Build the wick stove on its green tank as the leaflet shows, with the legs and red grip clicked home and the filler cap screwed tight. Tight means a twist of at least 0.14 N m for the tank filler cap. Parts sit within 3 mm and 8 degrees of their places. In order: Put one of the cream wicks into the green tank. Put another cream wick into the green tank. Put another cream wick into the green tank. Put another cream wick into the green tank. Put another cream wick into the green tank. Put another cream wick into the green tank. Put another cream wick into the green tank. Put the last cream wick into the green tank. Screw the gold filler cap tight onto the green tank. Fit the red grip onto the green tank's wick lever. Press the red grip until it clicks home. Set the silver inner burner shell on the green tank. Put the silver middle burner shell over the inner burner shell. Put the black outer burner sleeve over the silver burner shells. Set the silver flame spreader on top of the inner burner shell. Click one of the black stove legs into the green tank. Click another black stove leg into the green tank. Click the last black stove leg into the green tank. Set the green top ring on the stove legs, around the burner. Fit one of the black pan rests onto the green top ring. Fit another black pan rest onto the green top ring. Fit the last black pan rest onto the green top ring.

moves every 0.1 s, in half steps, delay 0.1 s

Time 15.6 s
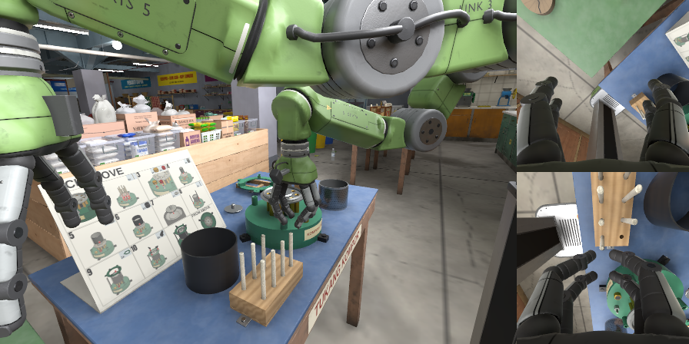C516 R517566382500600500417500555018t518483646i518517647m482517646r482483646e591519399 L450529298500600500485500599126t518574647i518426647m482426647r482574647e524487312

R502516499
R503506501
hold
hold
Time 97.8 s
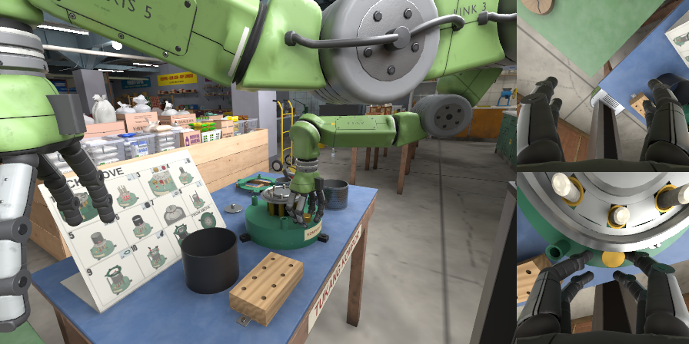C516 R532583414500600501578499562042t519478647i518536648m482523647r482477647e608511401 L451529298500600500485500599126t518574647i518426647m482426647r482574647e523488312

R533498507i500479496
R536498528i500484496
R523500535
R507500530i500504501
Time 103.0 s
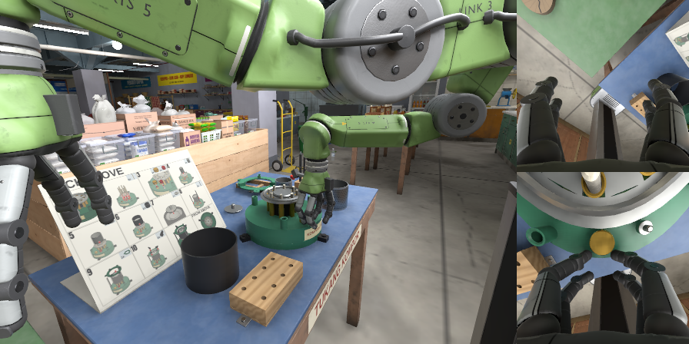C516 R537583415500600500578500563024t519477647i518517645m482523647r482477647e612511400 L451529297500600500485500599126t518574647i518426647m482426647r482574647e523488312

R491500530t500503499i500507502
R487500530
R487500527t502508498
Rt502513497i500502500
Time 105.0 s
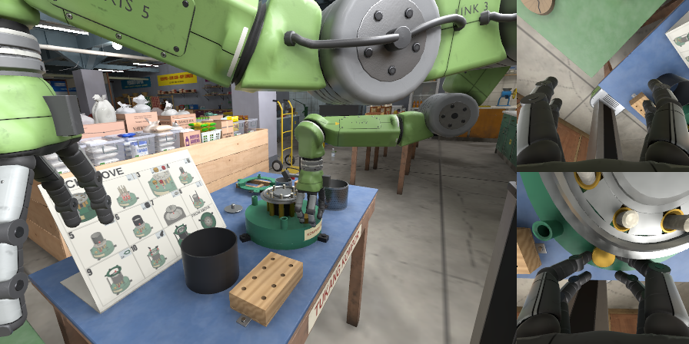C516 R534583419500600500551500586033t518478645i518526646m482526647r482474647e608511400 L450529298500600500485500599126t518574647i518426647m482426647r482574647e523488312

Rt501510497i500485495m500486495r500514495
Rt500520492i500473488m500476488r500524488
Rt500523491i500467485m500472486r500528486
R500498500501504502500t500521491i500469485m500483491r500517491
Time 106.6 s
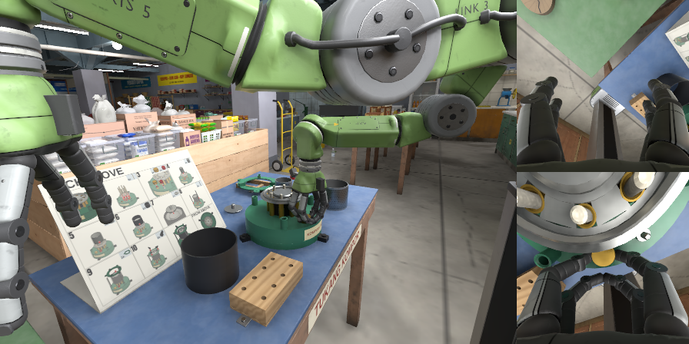C516 R533584416500600499589500547026t517480646i518522646m482505641r482495641e607511401 L450529298500600500485500599126t518574647i518426647m482426647r482574647e523488312

R496498505501520502500
hold
Rt502522490i499466484m500485492r500515492
Ri499467484m500486492r500514492
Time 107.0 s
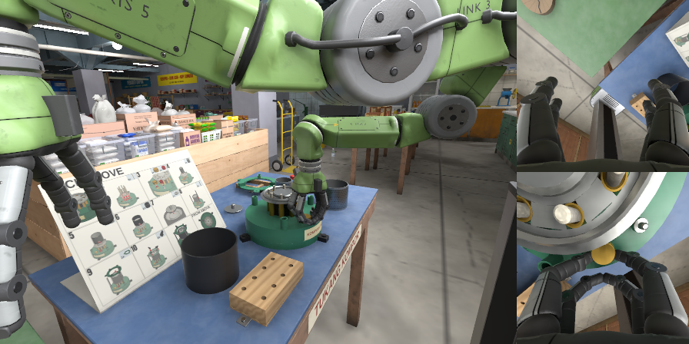C516 R532584416500600500594500534025t517481646i518522646m482505641r482495641e607512401 L450529297500600500485500599126t518574647i518426647m482426647r482574647e523488312

R501500502500500500500i499467484
Ri499467484
Ri498467484
Ri498467484
R501500502500500500500i498467484
Ri498467484
Ri498467485
hold
Rt501518493i500471488m500489494r500511494
Rt501508498i500487497m500497498r500503498
Rt500499500i500500501m500502500r500498500
Ri500501500m500503500r500497500
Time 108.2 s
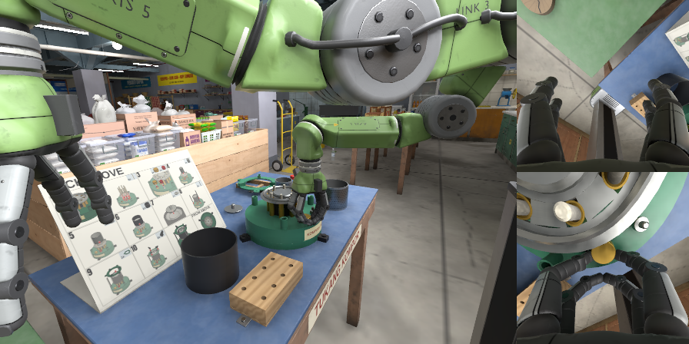C516 R532584415500600499594500534026t517481646i518523646m482506641r482494641e607512401 L450529298500600500485500599126t518574647i518426647m482426647r482574647e523488312

Rt500498499i500501499m500504500r500496500
Ri500501499
Rt500496500i500503500m500505501r500495501
Rt501491501i500507500m500515504r500485504
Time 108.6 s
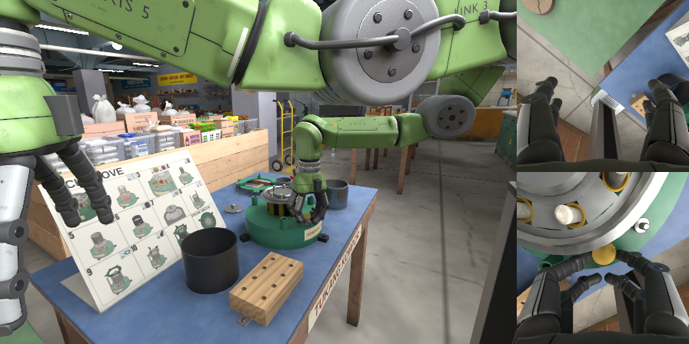C516 R532584416500600499594500534032t517478645i518526646m482510641r482490641e607512401 L450529298500600500485500599126t518574647i518426647m482426647r482574647e523488312

Rt501493501m500516504r500484504
Rt501497501i500503500m500513504r500487504
R504498500i500499500m500508502r500492502
R502478504i500498500
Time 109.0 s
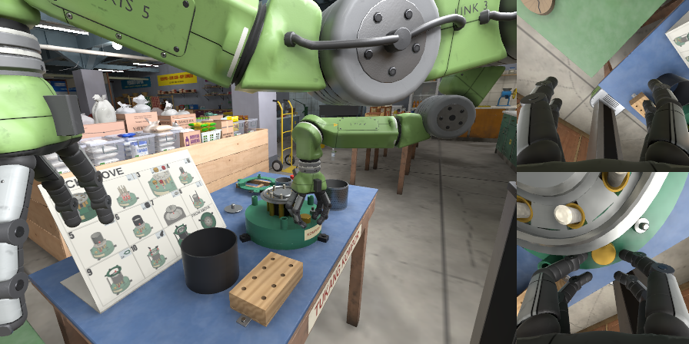C516 R532584416500600499594500534044t518471647i518531646m482527646r482473646e607512401 L450529298500600500485500599126t518574647i518426647m482426647r482574647e523488312

R501450506503502501500m500502501
R499422507
R501408506500500500500
R497414524499496498500
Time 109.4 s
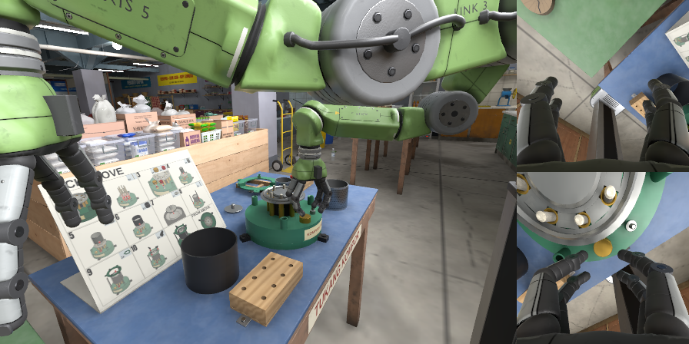C516 R532572417499600500594500533042t518471647i518529646m482529647r482471646e608510401 L450529298500600500485500599126t518574647i518426647m482426647r482574647e523488312

R493430549499490498500
R485446578499484498500
R480456602500482500500
R478468616502480499500
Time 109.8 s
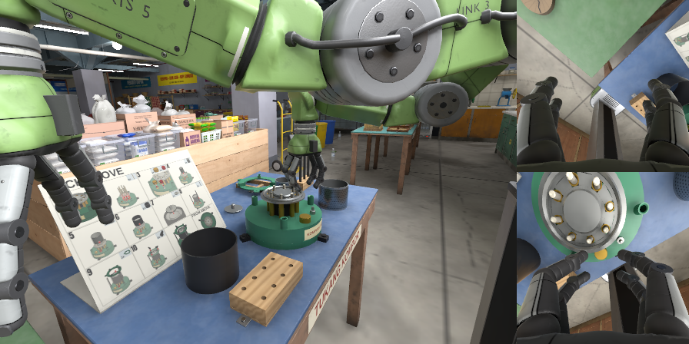C516 R530558429500600499591501541042t518471647i518529646m482529647r482471646e603505402 L450529298500600500485500599126t518574647i518426647m482426647r482574647e523488312

R479474621502478499500
R479478621502478499500
R479478621503478501500
R479482618503478501500
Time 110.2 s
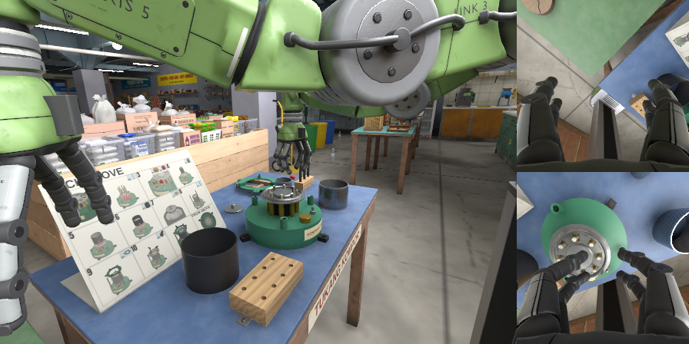C516 R524553453500600499584500554042t518471647i518529646m482529647r482471646e590501410 L450529298500600500485500599126t518574647i518426647m482426647r482574647e523488312

R479482613503478501500
R482484594503482501500
R487488568501488502500
R495494537501494502500
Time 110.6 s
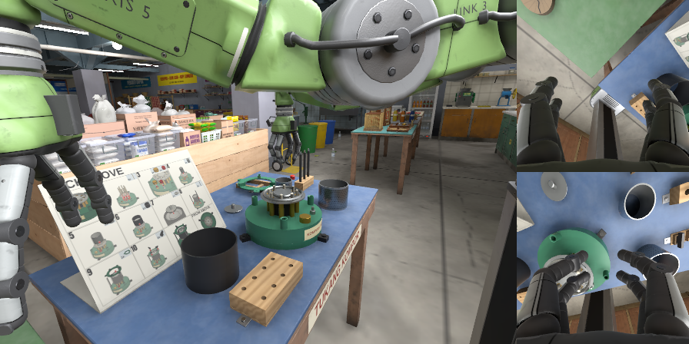C516 R520550475500600499576500565042t518471647i518529646m482529647r482471646e578496423 L450529298500600500485500599126t518574647i518426647m482426647r482574647e523488312

hold
R503498501
hold
hold
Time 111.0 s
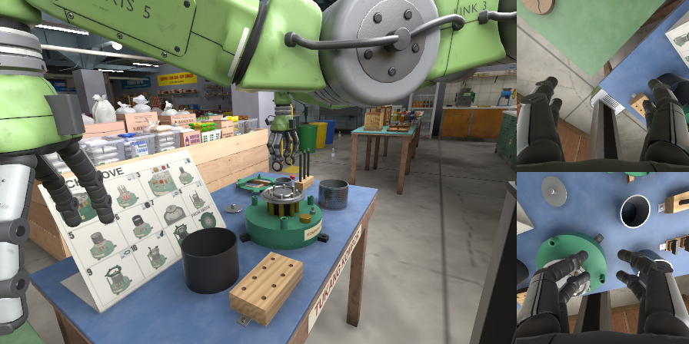C516 R520550478500600499575501567042t518471647i518529646m482529647r482471646e576495426 L450529298500600500485500599126t518574647i518426647m482426647r482574647e523488312

B501496500
B503487500
B505476500
B507466500
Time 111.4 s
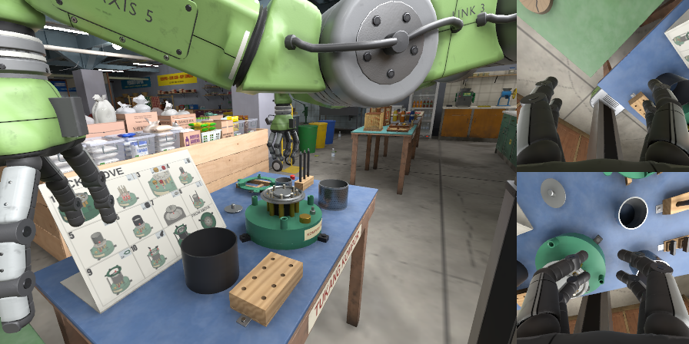C516 R520549480500600500575500567042t518471647i518529646m482529647r482471646e577495428 L451530300500600501485499599126t518574647i518426647m482426647r482574647e524488314

B509457501
B511448501
B512442501
B513438500
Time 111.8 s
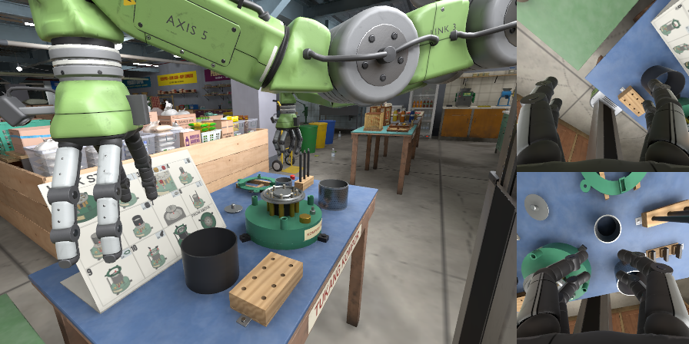C516 R527550499500600500574500567042t518471647i518529646m482529647r482471646e582495444 L458529319500600500485500599126t518574647i518426647m482426647r482574647e530488330

B514436501
B514435501
B513437501
B513440500
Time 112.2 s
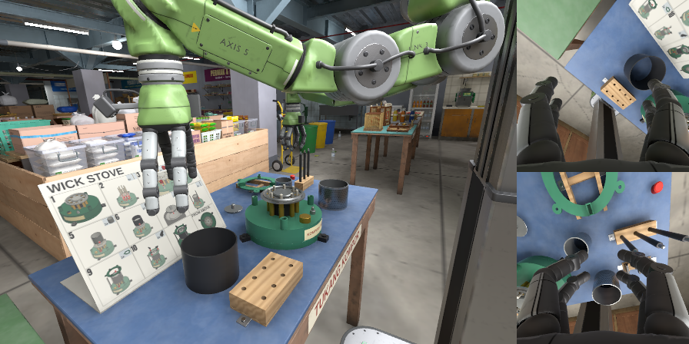C516 R536550528500600500574500567042t518471647i518529646m482529647r482471646e593495476 L468529348500600500484500599126t518574647i518426647m482426647r482574647e541488362

B512445500
B510452500
B508461501
B506471501
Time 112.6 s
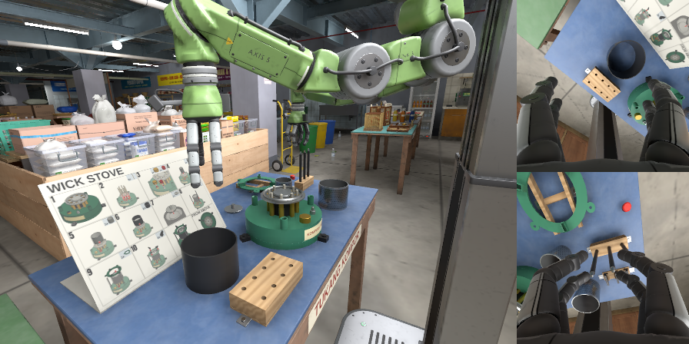C516 R543550547499600499574501567042t518471647i518529646m482529647r482471646e599495492 L475529367500600500484500599126t518574647i518426647m482426647r482574647e546488378

B504481500
hold
hold
hold
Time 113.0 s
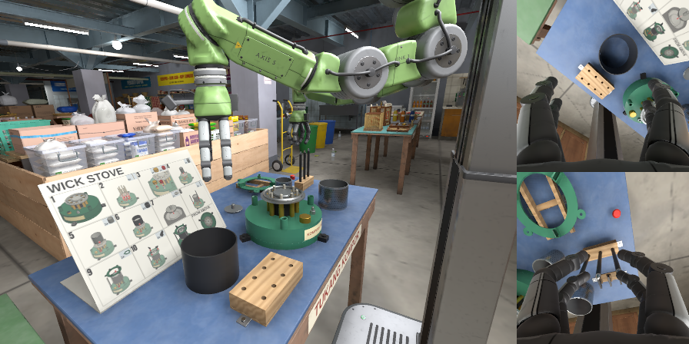C516 R545550553500600499574501567042t518471647i518529646m482529647r482471646e602495500 L477529373500600500484500599126t518574647i518426647m482426647r482574647e549488386

R500518504t500502499i500498500m500497499r500502500 B500499500
R501544520500498500500t500506499i500493499m500492498r500507499
R500574534500494500500t500501500i500499500m500498500r500501500
R499592541500494500500t500498501m500502501r500499501
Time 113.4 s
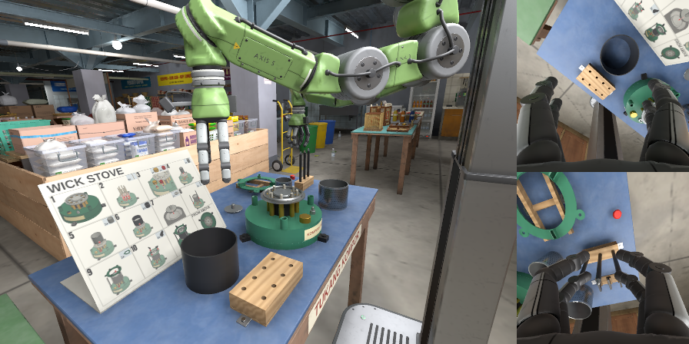C516 R544558556500600500573500568035t518475646i518526646m482524646r482475646e600497503 L476529372500600500484500599126t518574647i518426647m482426647r482574647e549488387

R498602539501494502500
R497602538501494502500
R496600536502492504500
R496592534504492503500
